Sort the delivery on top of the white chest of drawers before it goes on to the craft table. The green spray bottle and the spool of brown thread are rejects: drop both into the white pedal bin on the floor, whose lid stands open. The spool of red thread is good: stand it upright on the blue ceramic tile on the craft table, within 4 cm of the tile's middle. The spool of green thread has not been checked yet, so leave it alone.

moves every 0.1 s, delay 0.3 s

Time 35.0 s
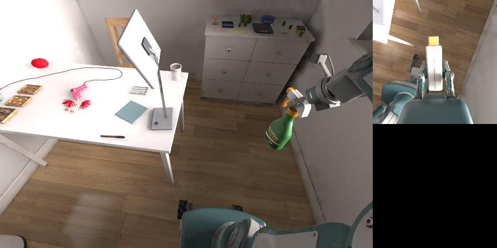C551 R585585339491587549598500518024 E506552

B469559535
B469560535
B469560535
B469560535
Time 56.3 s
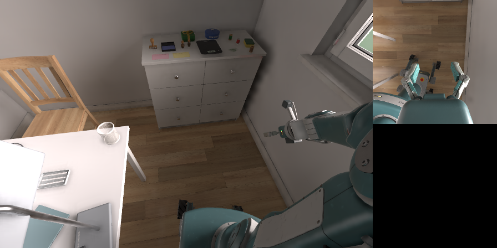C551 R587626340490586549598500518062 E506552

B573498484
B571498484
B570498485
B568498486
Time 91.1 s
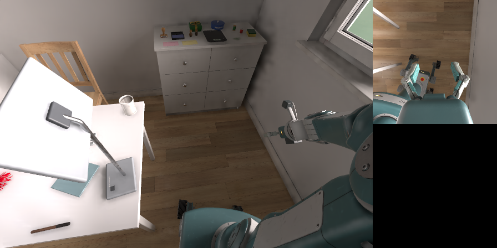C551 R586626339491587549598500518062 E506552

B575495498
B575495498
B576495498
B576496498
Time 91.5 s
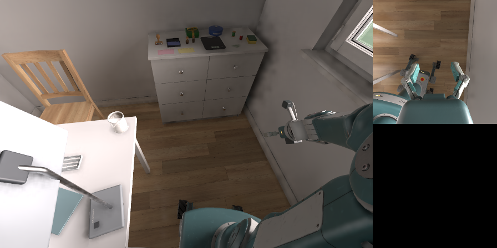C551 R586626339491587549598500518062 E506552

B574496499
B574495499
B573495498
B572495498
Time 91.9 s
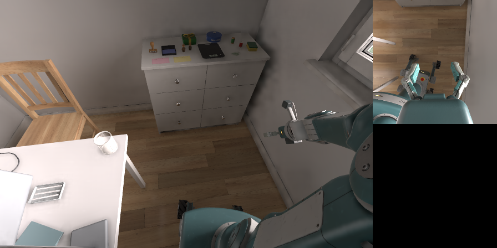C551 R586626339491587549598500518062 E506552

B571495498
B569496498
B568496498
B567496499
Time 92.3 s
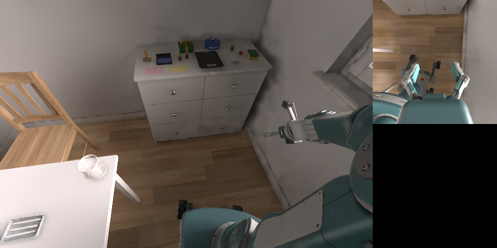C551 R586626339491587549598500518062 E506552

B564496499
B561496498
B559496498
B557496499
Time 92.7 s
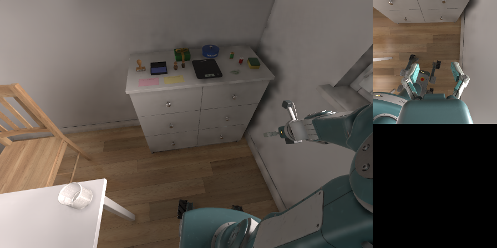C551 R586626339491587549598500518062 E506552

B555496499
B553496499
B550497499
B547497499
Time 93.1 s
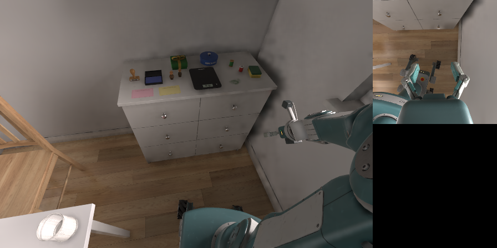C551 R586626339491587549598500518062 E506552

B543497499
B540497499
B537498499
B534498499
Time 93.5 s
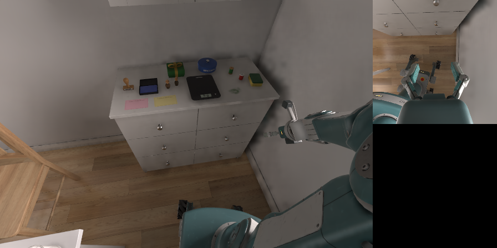C551 R586626339491587549598500518062 E506552

B531498499
B527498499
B523499499
B520499500
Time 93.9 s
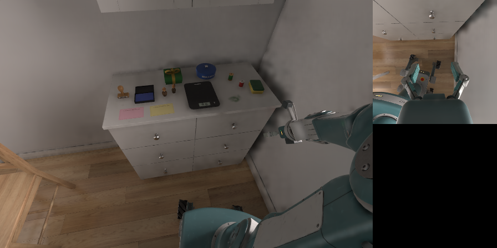C551 R586626339491587549598500518062 E506552

B516499500
B513499500
B509499499
B505500499
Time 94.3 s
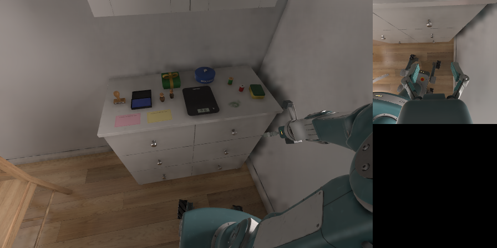C551 R586626339491587549598500518062 E506552

hold
hold
hold
hold
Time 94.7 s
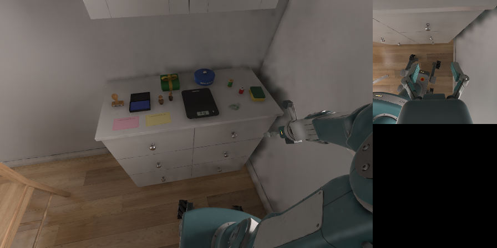C551 R586626339491587549598500518062 E506552

R500498513500499500486
R500498529500497500500
R499498543500495500500
R499497550500495500500
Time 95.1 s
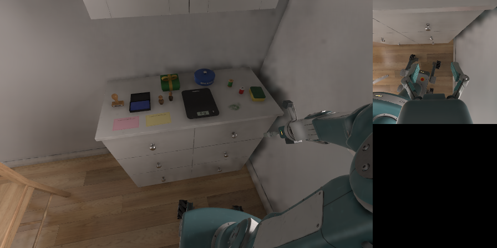C551 R586626339491587549598500518062 E506552

R499496554500495500500
R500496554501495500500
R500496554501494500500
R499497555501494500500
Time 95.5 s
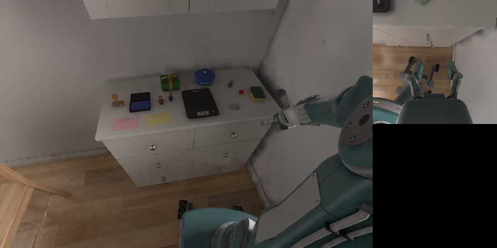C551 R586626357488587548597500523048 E506552

R499497555501495500500
R499496555501495500500
R499496555501495500500
R499498555501495500500
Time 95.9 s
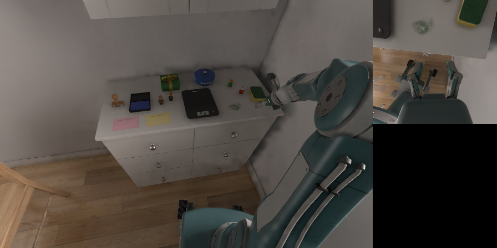C551 R585625380484587547595500532048 E506552

R499502553501495500500
R497507550501495500500
R496513538
R496516523501499500500
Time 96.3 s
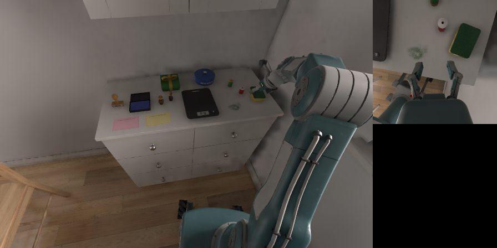C551 R584624405480587546592500539048 E506552

R497510510
hold
hold
R501498499500500500500
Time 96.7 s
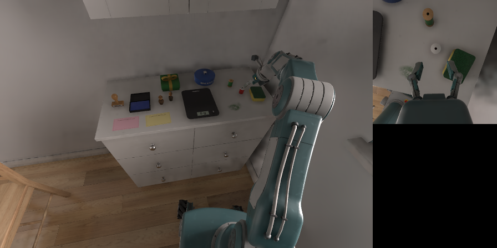C551 R583630421478587545590500544048 E506552

hold
hold
R497509505
R494519511
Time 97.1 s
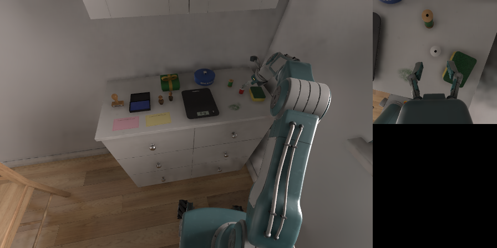C551 R582631422478587545590500544048 E506552

R493524513
R494522513
R494520511
R495516508
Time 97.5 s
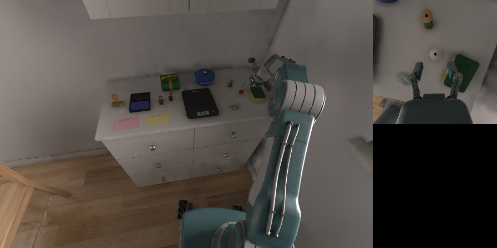C551 R581636425478587545590500544048 E506552

R498508504
R499502501
hold
R500498499500500500460
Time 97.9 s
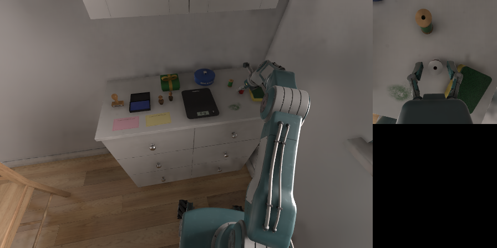C551 R579645430478587545590500544048 E506552

R500498499500500500460
R500499499500500500460
R500499499500500500467
hold
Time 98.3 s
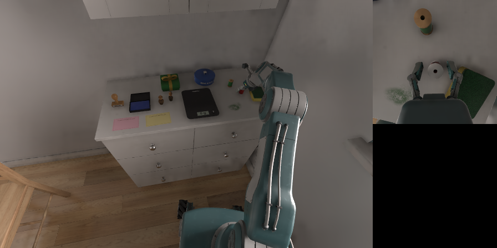C551 R579646430478587545590500544045 E506552

hold
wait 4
R500486498
R500473497
R501462491
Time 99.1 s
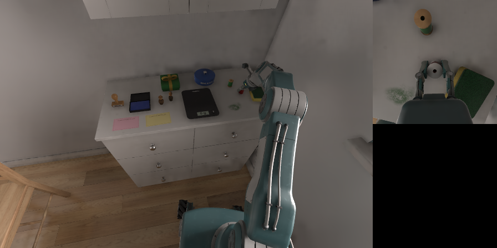C551 R579646430478587545590500544026 E506552

R502463482500501500500
R503471468500503500500
R504483455500504500500
R504492448500504500500
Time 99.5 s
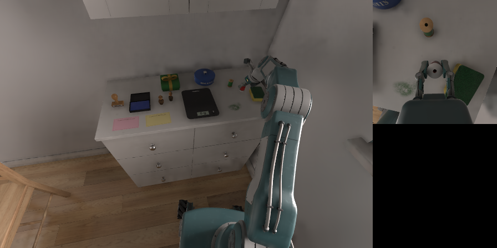C551 R579637429478587545590500543026 E506552

R503496446500504500500
R504497447499504500500
R504497446499505500500
R504497446500505500500
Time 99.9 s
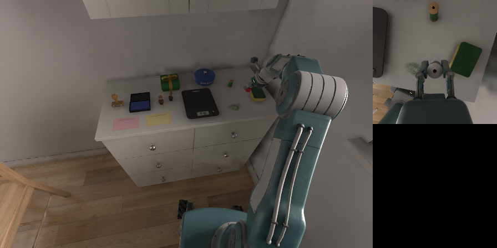C551 R580628412481586547592500539026 E506552

R503497447500504500500
R504497447499504500500
R504497447499505500500
R504497447499505500500
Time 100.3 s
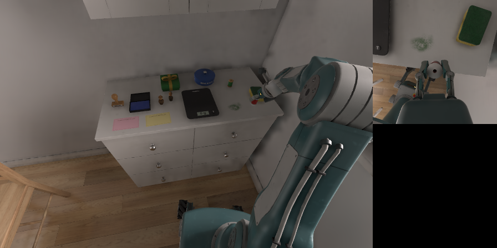C551 R582628389484586548595500532026 E506552

R504497448500504500500
R504497448500504500500
R504497450499504500500
R503498459499503500500
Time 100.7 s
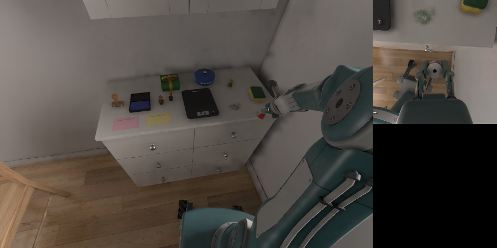C551 R584627366488587549597500525026 E506552

R502498470500503500500
R502498484
R501499494
hold
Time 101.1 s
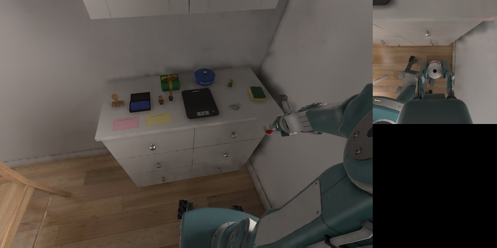C551 R585626345490587549598500520026 E506552

hold
hold
hold
B499500500
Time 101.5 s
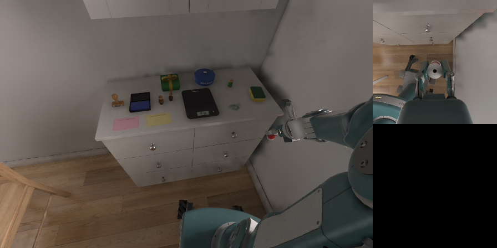C551 R586626341491587549598500518026 E506552

B497500500
B493500500
B488500499
R500498499 B484500499
B480500499
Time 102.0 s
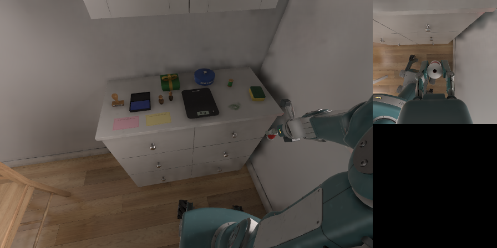C551 R586626341491587549598500518026 E506552

B477500499
B473500498
B469500498
B466500498
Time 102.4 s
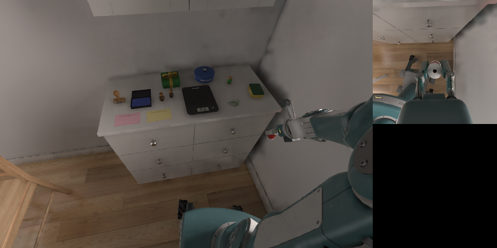C551 R586626341491587549598500518026 E506552

B462500498
B459500497
B455500497
B452500497
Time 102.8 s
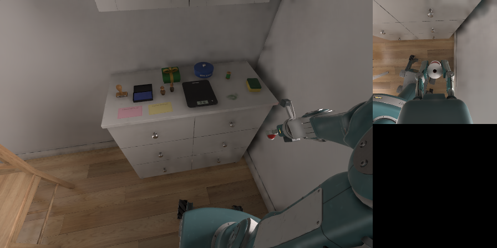C551 R586626341491587549598500518026 E506552

B449501497
B447501497
B444500497
B441500496
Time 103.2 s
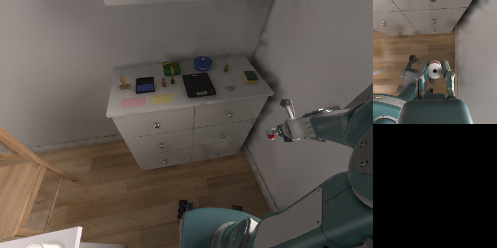C551 R586626341491586549598500518026 E506552

B439500496
B436500496
B435500496
B433500496
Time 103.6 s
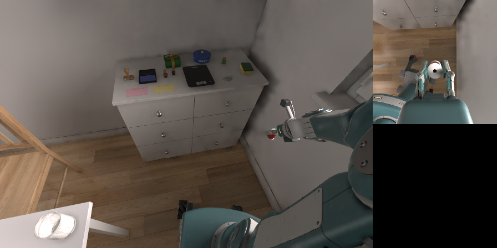C551 R586626341491587549598500518026 E506552

B430501496
B429501496
B429500496
B428500496
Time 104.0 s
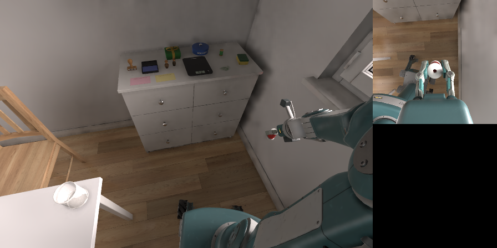C551 R586626341491587549598500518026 E506552

B426500495
B424500495
B424500496
B424501496
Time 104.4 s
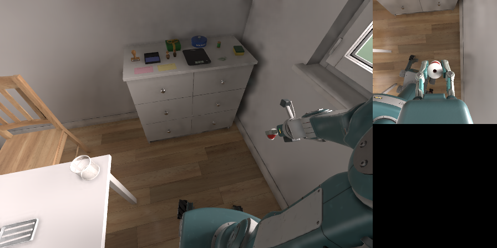C551 R586626341491587549598500518026 E506552

B424501495
B424501495
B424500496
B425500496
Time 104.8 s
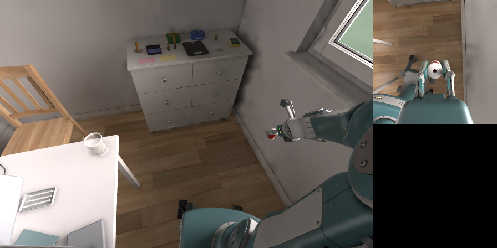C551 R586626341491586549598500518026 E506552

B426500495
B426500495
B427500496
B429501496
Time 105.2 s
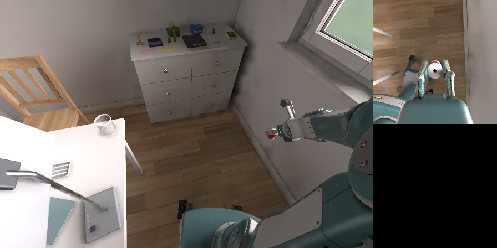C551 R586626341491586549598500518026 E506552

B430501496
B433500496
B434500496
B436500496
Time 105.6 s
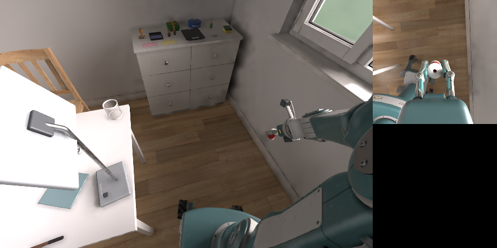C551 R586626341491586550598500518026 E506552

B438500496
B441500496
B444500497
B447501497
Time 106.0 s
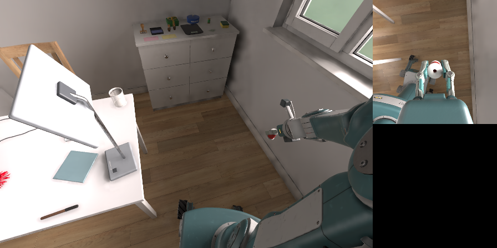C551 R586626341491586549598500518026 E506552

B449501497
B451500497
B454500497
B459500497
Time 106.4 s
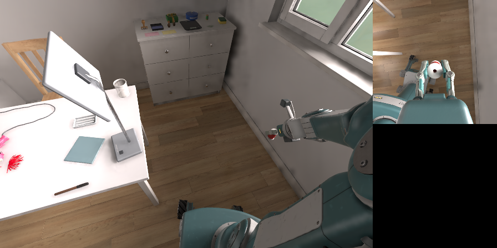C551 R586626341491586549598500518026 E506552

B462500498
B465500498
B469500498
B473500498
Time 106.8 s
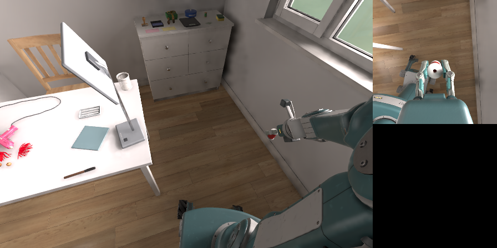C551 R586626341491586549598500518026 E506552

B476500499
B480500499
B484500499
B488500499
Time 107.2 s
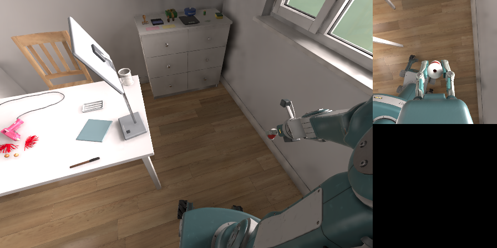C551 R586626341491586549598500518026 E506552

B492500500
B495500500
B498502500
B497506500
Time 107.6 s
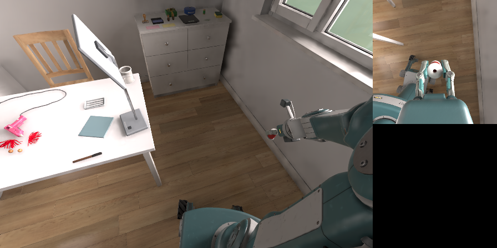C551 R586626341491586549598500518026 E506552

B495513501
B491521501
B487529501
B484535502
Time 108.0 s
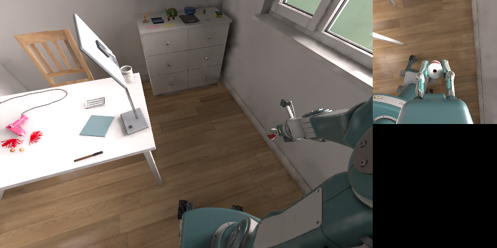C551 R585626341491586549598500518026 E506552

B482540502
B480544502
B477549502
B475554503
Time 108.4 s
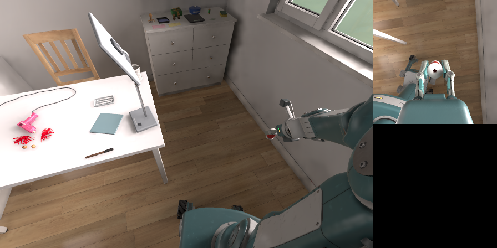C551 R585626341491586549598500518026 E506552

B474558503
B473561503
B472562503
B471564504
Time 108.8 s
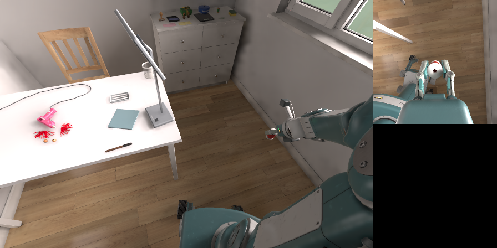C551 R585626341491586549598500518026 E506552

B470565504
B471565503
B471565503
B472563503
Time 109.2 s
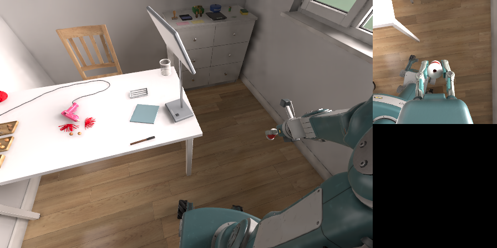C551 R585626341491586549598500518026 E506552

B472560503
B474556503
B476552503
B478548503
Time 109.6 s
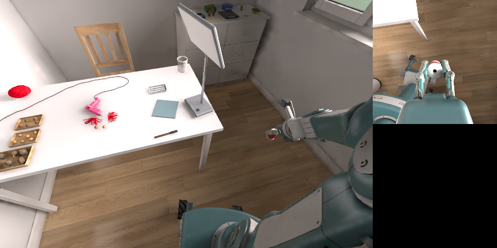C551 R586626341491586549598500518026 E506552

B481543503
B483538502
B486532501
B488526501
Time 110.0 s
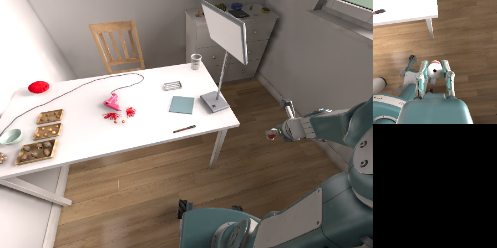C551 R586626341492587549598499518026 E506552

B491519501
B495512501
hold
hold
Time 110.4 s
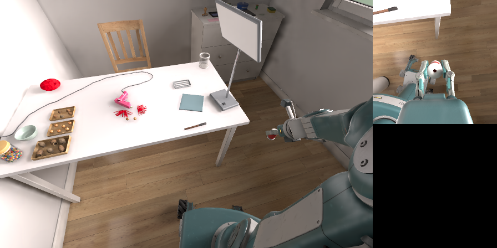C551 R586626341492587549598499518026 E506552

hold
hold
hold
hold
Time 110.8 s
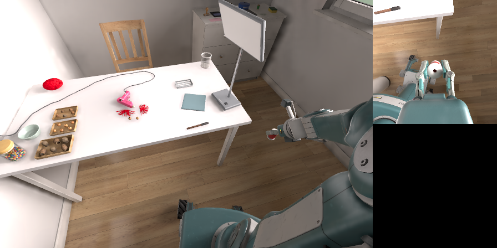C551 R586626341491586549598500518026 E506552

hold
hold
hold
R491501510500499500500
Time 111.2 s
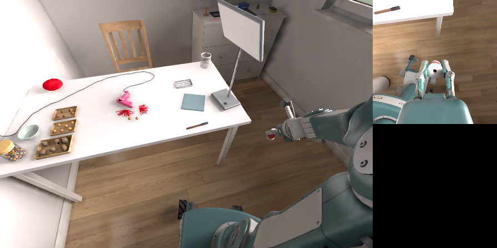C551 R586626341491586549598500518026 E506552

R481505521500497500500
R473508531500495500500
R469508536501495500500
R465509539500495500500
